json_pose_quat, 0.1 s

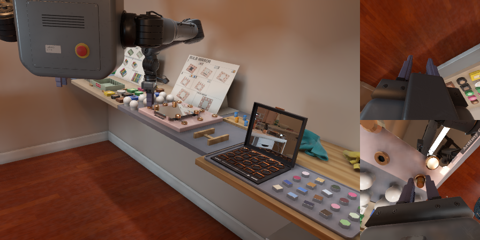R 517 -189 54, 0 0 -100, -100 9 0, 30. L 480 270 142, 0 0 -100, 99 -12 0, 38. Base. Camera -1100 -422 543, 94 4 -33, 6 -100 5
{"right": {"position": [0.517, -0.189, 0.054], "rotation": [0.000, 0.676, -0.737, 0.001], "gripper": 0.030}, "left": {"position": [0.480, 0.270, 0.142], "rotation": [0.000, -0.750, -0.662, -0.001], "gripper": 0.038}, "base": [0.000, 0.000, 0.000]}

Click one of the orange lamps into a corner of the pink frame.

{"right": {"gripper": 0.032}, "left": {"position": [0.480, 0.270, 0.141]}}
